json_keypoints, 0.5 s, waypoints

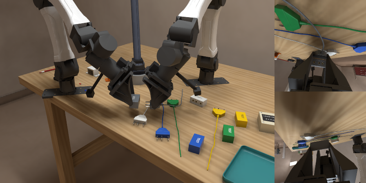R 275 -69 60, 19 76 -63, -97 25 0, 54. L 291 15 46, -15 -57 -81, 97 -25 0, 41. Camera 975 -158 444, -88 14 -45, 16 99 0
{"right": {"points": [251.4, -159.6, 135.3, 310.8, -78.2, 60.3, 238.7, -59.8, 60.1]}, "left": {"points": [309.5, 82.5, 143.5, 320.9, 6.8, 46.2, 261.9, 22.3, 46.3]}}

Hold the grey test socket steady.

{"right": {"points": [251.8, -159.1, 136.0, 306.3, -76.4, 61.0, 244.0, -60.5, 60.8]}, "left": {"points": [311.4, 78.5, 149.9, 317.2, 1.7, 54.3, 268.1, 15.4, 54.0]}}
